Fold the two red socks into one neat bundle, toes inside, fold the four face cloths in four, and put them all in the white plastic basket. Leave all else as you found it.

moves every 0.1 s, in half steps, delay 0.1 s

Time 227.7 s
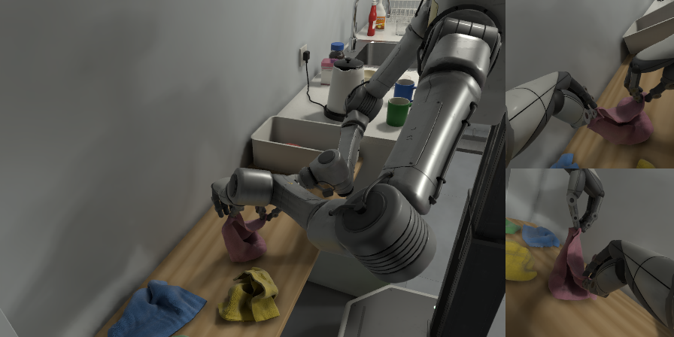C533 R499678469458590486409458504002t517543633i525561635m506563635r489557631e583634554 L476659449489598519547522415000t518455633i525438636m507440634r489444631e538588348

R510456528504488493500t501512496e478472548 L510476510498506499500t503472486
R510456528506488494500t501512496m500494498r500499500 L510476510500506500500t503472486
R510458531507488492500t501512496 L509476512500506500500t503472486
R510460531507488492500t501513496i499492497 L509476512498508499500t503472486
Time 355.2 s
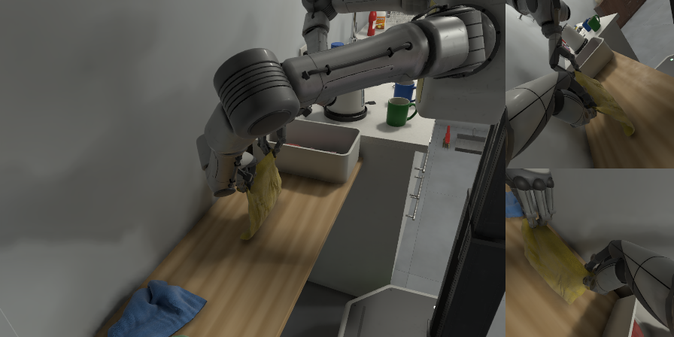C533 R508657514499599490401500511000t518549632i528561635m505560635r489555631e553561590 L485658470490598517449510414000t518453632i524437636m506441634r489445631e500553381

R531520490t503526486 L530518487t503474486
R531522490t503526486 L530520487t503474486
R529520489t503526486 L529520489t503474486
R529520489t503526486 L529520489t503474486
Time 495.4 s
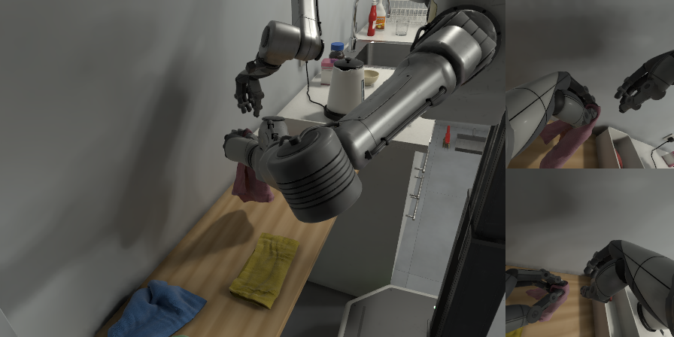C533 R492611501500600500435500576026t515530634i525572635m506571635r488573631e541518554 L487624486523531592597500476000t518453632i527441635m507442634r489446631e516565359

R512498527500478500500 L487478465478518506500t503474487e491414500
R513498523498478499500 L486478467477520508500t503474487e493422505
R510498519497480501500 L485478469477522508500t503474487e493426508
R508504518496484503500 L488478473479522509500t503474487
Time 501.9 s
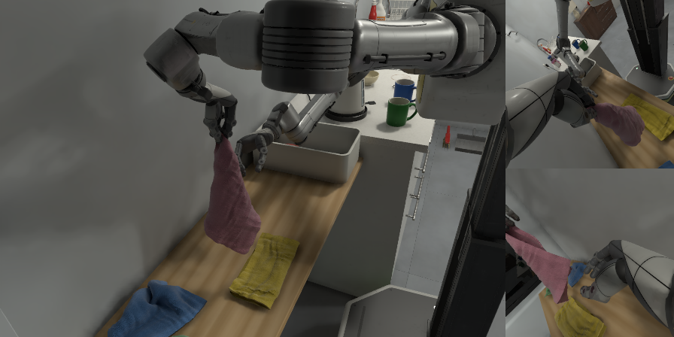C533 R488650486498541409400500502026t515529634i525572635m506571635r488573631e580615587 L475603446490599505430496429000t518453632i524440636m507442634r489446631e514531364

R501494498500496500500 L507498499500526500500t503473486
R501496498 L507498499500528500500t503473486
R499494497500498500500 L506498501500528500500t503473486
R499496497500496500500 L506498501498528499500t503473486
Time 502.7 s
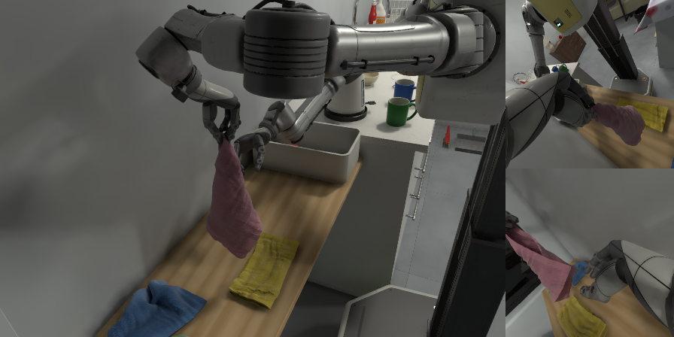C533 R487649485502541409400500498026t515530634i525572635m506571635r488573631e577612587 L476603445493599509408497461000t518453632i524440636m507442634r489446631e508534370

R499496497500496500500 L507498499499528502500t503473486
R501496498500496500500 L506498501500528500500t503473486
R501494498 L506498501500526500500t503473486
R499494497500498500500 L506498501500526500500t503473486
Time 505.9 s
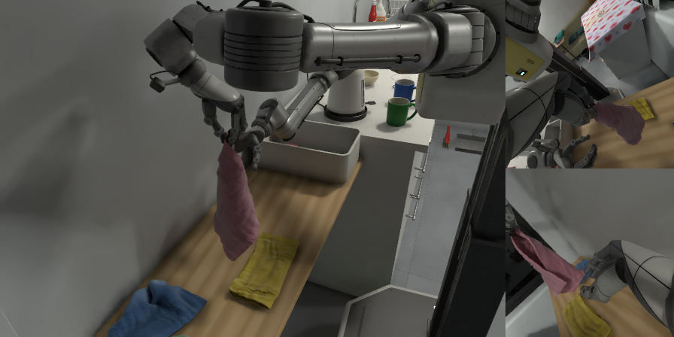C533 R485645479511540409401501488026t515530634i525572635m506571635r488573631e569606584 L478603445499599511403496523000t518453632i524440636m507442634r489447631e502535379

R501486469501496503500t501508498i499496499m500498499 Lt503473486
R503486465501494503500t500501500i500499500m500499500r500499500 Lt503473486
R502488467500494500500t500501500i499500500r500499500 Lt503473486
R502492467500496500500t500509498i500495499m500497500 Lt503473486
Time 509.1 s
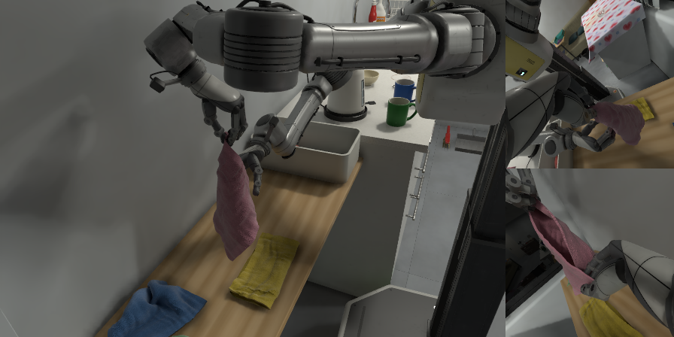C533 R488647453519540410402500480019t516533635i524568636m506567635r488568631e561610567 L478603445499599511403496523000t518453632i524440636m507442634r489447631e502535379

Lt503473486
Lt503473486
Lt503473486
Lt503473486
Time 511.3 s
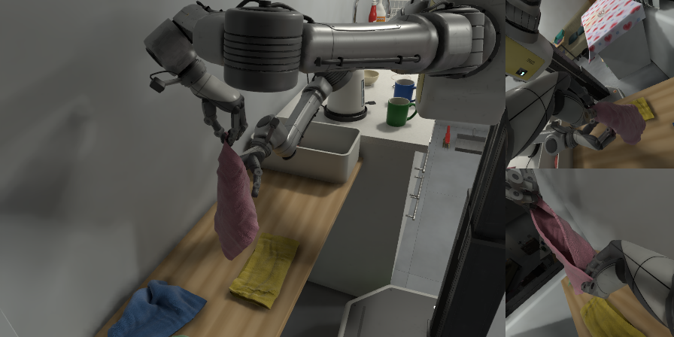C533 R488647452519540410402500480011t516537635i524564636m506565635r489564632e561610565 L478603445499599511403496523000t518453632i524440636m507442634r489447631e502535379

Rt500502500i500498500m500499500r500498500 Lt503473486
Rm500499500r500498500 Lt503473486
Rt500507498i500496499m500498500r500497500 Lt503473486
Rt502520492i499488496m500494498r500496500 Lt503473486
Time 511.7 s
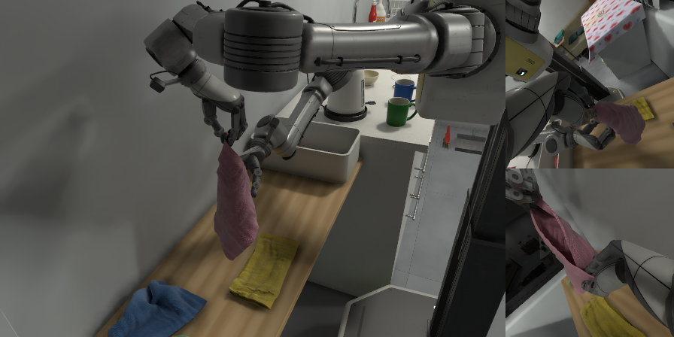C533 R488647452519540410402500480004t517542634i524561635m506563635r489561632e561610565 L478603445499599511403496523000t518453632i524440636m507442634r489447631e502535379

Rt502523490i498487495m500493497 Lt503473486
Rt503527487i497484493m500492497 Lt503473486
Rt503527487i497483493m499493497r500499500 Lt503473486
Rt503527487m499493497 Lt503473486
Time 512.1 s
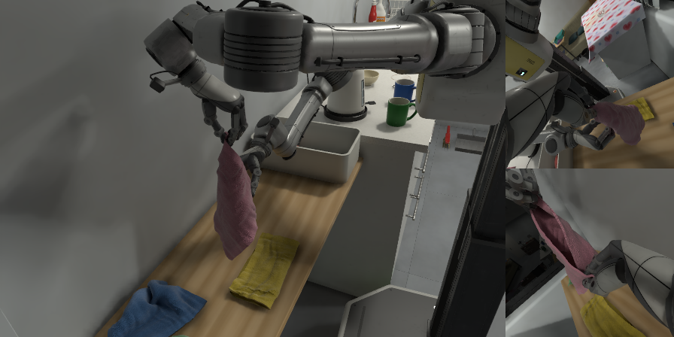C533 R488647452519540410402500480000t518546633i524560635m507560634r489558632e561610565 L478603445499599511403496523000t518453632i524440636m507442634r489447631e502535379

Rt503527486i497482492r500499500 Lt503473486
Rt503527486m500492497r500498500 Lt503473486
Rt503527486i497481492 Lt503473486
Rt503527487 Lt503473486
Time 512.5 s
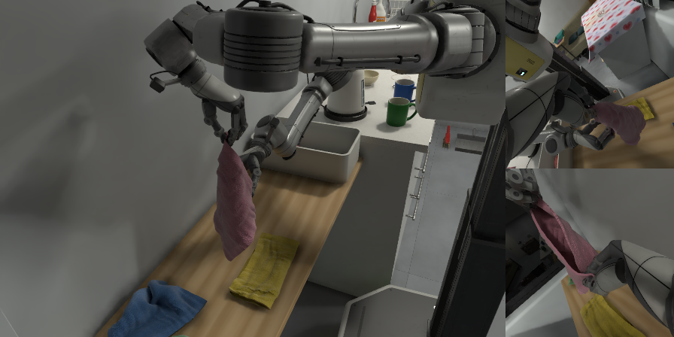C533 R488647452519540410402500480000t518547632i522561635m506559634r489556632e561610565 L478603445499599511403496523000t518453632i524440636m507442634r489447631e502535379

Rt503527487 Lt503473486
Rt503527486m500492496 Lt503473486
Rt503527486i499480491 Lt503473486
Rt503527486 Lt503473486
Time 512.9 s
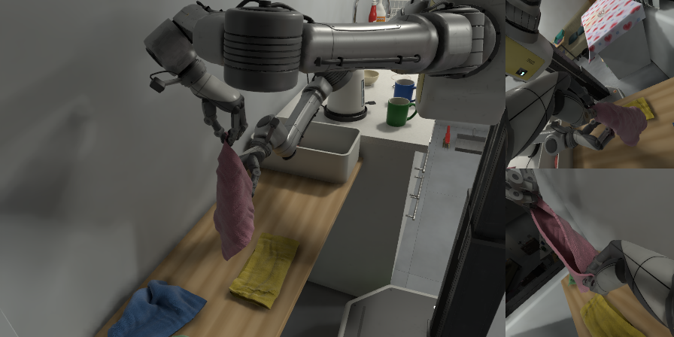C533 R488647452519540410402500480000t518548633i524561636m506559635r489555632e561610565 L478603445499599511403496523000t518453632i524440636m507442634r489447631e502535379

Rt503527486 Lt503473486
Rt503527486i494482492r500499500 Lt503473486
Rt503526486 Lt503473486
Rt503526486 Lt503473486
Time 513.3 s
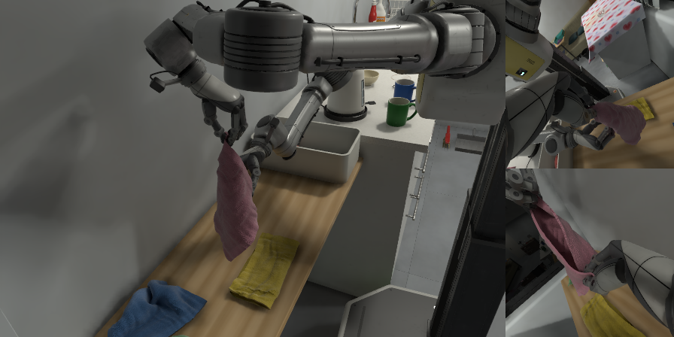C533 R488647452519540410402500480000t518549632i523561635m506559634r489555632e561610565 L478603445499599511403496523000t518453632i524440636m507442634r489447631e502535379

Rt503526486i498480491 Lt503473486
Rt503526486 Lt503473486
Rt503526487 Lt503473486
Rt503526486 Lt503473486i497520491
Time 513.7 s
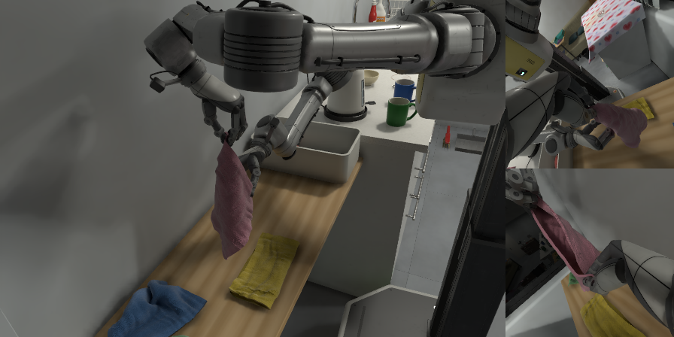C533 R488647452519540410402500480000t518548632i518562636m506557633r489554632e561610566 L478603445499599511403496523000t518453632i524440636m507442634r489447631e502535379

Rt503527486 Lt503473486
Rt503526486 Lt503473486
R503498504502500501500t503526486 L504498502500498500500t503472486
R503496506504500500500t503526486 L504498502499492502500t503472486
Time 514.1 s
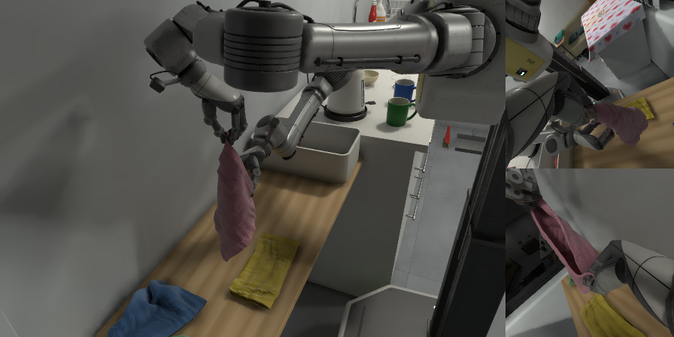C533 R488647452519541411402500480000t518548632i518562636m506557633r489554632e560610566 L478603445499599511403496523000t518453632i519440636m506444634r489447631e502535379

R503492511506502501500t503526486 L504498502497486501500t503472486
R503490515508502502500t503526486 L505498503496480500500t503472486
R506488519508502502500t503526486 L505498503496476500500t503472486
R503488524511502501500t503526486 L504498505496472500500t503472486
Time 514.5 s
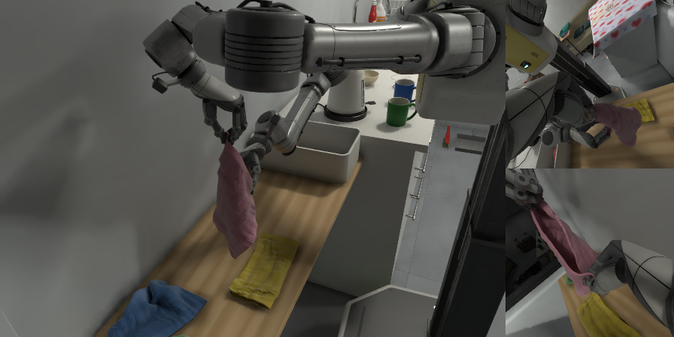C533 R488646455517546413402500481000t518548632i518562636m506557633r489554632e559606569 L478603445497600509401497510000t518453632i519440636m506444634r489447631e503535378

R504488525512502502500t503526486 L504498505496470500500t503472486
R504488525512502502500t503526486 L504500505497470501500t503473486
R504488525511502504500t503526486 L504500505497470501500t503473486
R506488526512502502500t503526486 L503500506496470500500t503473486
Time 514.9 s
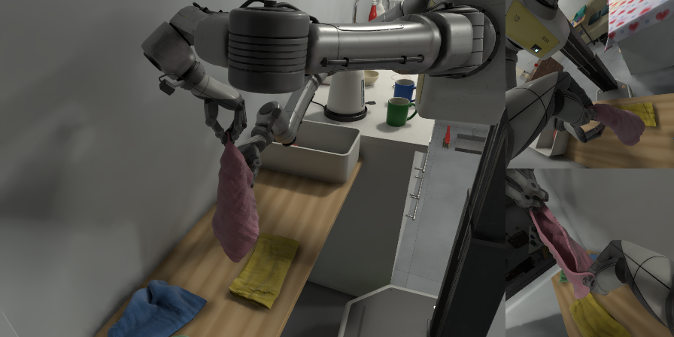C533 R488644460514553417401500483000t518548632i518562636m506557633r489554632e556598575 L479604445496600505401496488000t518453632i519440636m506444634r489447631e504535376

R506488526512502502500t503526486 L504500509496470500500t503473486
R505488528512504502500t503526486 L504502509498470499500t503473486
R505488528512504502500t503526486 L505502507498470499500t503473486
R505488528512502502500t503526486 L505502507498470499500t503473486e505492496
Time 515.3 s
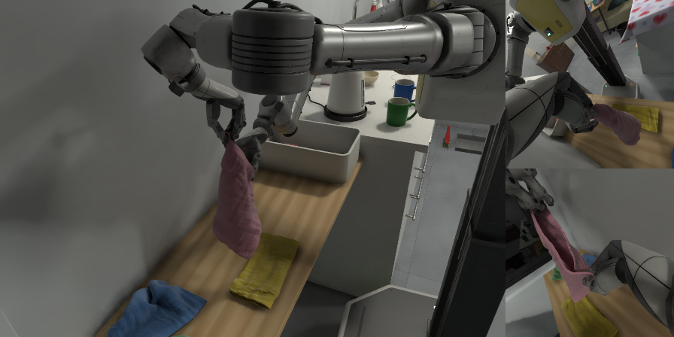C533 R489643466511561421401500486000t518548632i518562636m506557633r489554632e554589580 L479604447496600501406497467000t518453632i519440636m506444634r489447631e506535374

R507488529512502502500t503526486 L505502507498472499500t503473486e505492496
R507488529512502502500t503526486 L504502509498472499500t503473486
R506490531513502501500t503526486e485444510 L504502509498470499500t503473486
R507490529513502501500t503526486e484442507 L504502509498470499500t503473486
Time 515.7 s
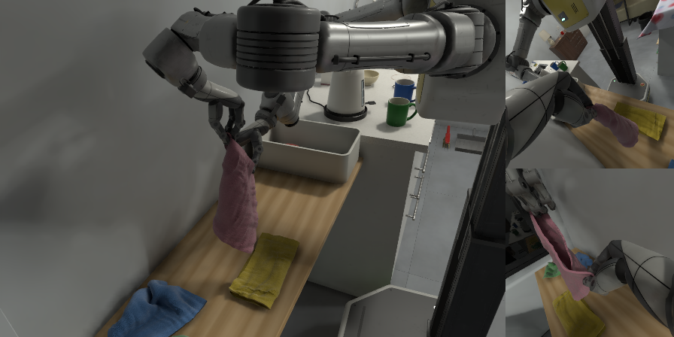C533 R490641472510568427401500487000t518548632i518562636m506557633r489554632e552579583 L479605448497600499415497447000t518453632i519440636m506444634r489447631e507533372

R506488531512504502500t503526486e489446508 L504504509498470499500t503473486
R507488529512502502500t503526486e492450507 L504504509500470500500t503473486
R508488532513502501500t503526486 L505504512500470500500t503473486
R509490533515502501500t503526486 L504506514501470498500t503473486
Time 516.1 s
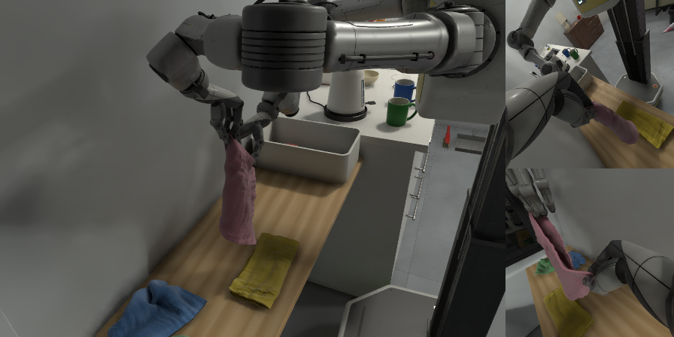C533 R490640478507574433401500489000t518548632i518562636m506557633r489554632e551568585 L479607450498600497428497430000t518453632i519440636m506444634r489447631e509533369

R509490534515504501500t503526486 L505508516501470498500t503473486
R508490536515504501500t503526486e500458509 L502508517501470498500t503473486
R510490535513502501500t503526486e503466511 L503510520501472498500t503473486
R511490534513502501500t503526486e500462504 L504510523501470498500t503473486
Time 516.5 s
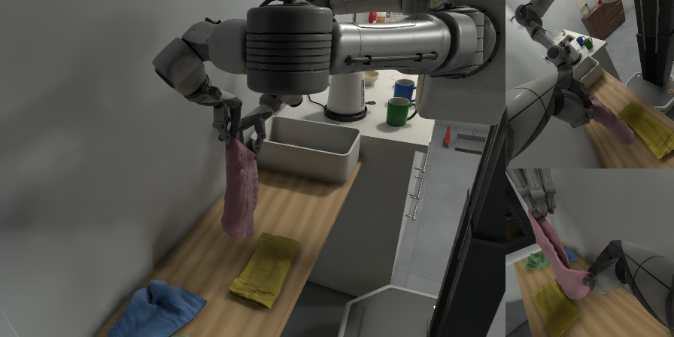C533 R491638486505581441400500492000t518548632i518562636m506557633r489554632e551559588 L479609454501600497445498417000t518453632i519440636m506444634r489447631e510533368

R509490537515504501500t503526486e497452501 L503512524501470498500t503473486
R510490535515504501500t503526486e496450500 L503512524502470496500t503473486
R512492536515504501500t503526486 L503514524502470496500t503473486
R509488537515502501500t503526486 L503512524501470498500t503473486
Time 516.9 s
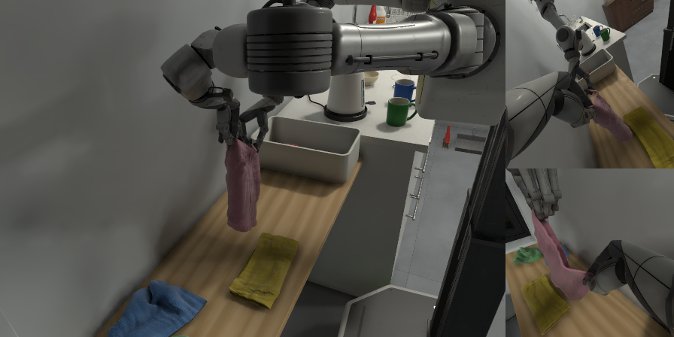C533 R493637493502586450400500495000t518548632i518562636m506557634r489554632e551549588 L479612458504600498464500407000t518453632i519440636m506444634r489447631e510533368

R509490537513502501500t503526486 L504516525501470498500t503473487
R509492537513504501500t503526486 L502516526501470498500t503473487
R509492537513504501500t503526486 L501516528501470498500t503473486e491496513
R509494537513502501500t503526486 L501514528500470500500t503473486
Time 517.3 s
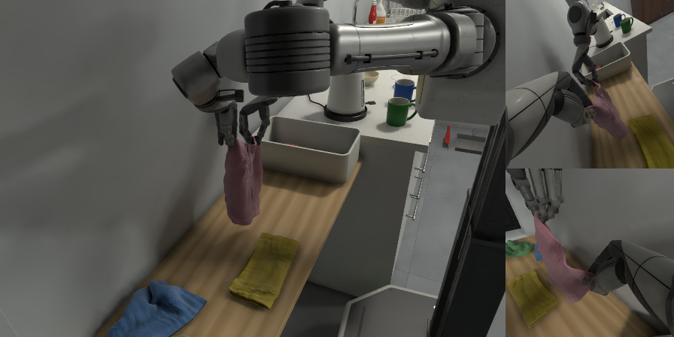C533 R494635501501591458400500498000t518548632i518562636m506557634r489554632e552541589 L479616464506600499486500401000t518453632i519439636m506444634r489447631e509533369

R508494536513502501500t503526486 L503514527500470500500t503473486
R509494534513502501500t503526486 L503514527500470500500t503473486
R506492535513504501500t503526486e504476500 L502514526500470500500t503473486
R506494535512504500500t503526486e508482507 L502516526500470500500t503473487
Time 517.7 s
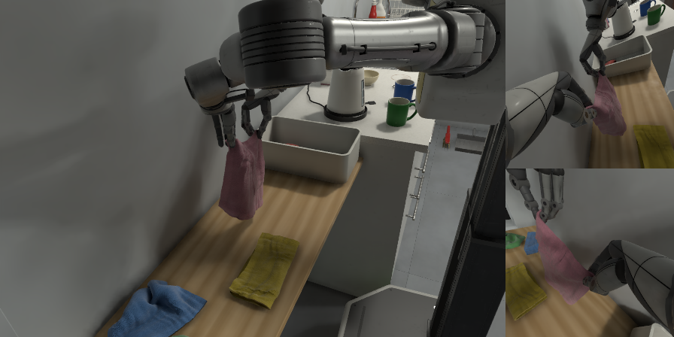C533 R495634509500594467400500499000t518548632i518562636m506557634r489554632e553535590 L479619469507600500507499400000t518453632i519439636m506444634r489447631e508532371

R506496535512502500500t503526486 L502516526500470500500t503473487
R504496534512502500500t503526486 L502514529501472498500t503473486
R502494533512502500500t503526486 L501516528502470501500t503473486
R502494533512504500500t503526486 L501516528502470501500t503473486
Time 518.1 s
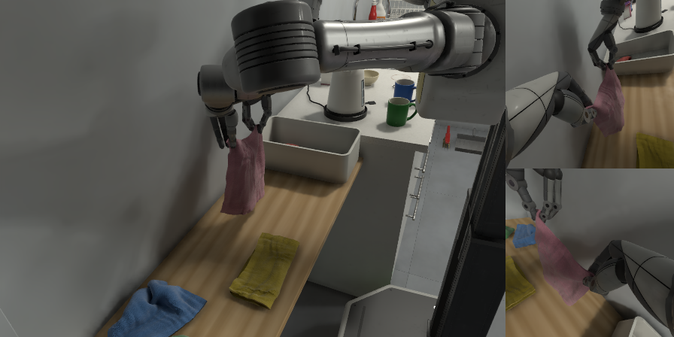C533 R495634517500597474400500501000t518548632i518562636m506557634r489554632e555530590 L478623475508600502528499404000t518453632i519439636m506444634r489447631e506536373

R501496535511504501500t503526486 L501516528502470501500t503473486
R501494535509502500500t503526486 L500516530500470500500t503473486
R501496535510502499500t503526486e509492509 L501518532500470500500t503473486
R501498535510502499500t503526486 L498518533502468501500t503473486
